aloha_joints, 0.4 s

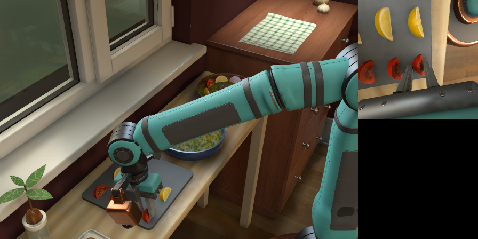R joints -39 -2 118 3 73 -73, 443 328 27, -16 -6 -98, -92 -36 18, 25. Camera -127 819 885, 54 -59 -60, -73 -68 0
[-0.685, -0.028, 2.066, 0.055, 1.270, -1.280, 0.23]

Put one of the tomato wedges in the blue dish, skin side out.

[-0.685, -0.030, 2.058, 0.055, 1.282, -1.280, 0.18]
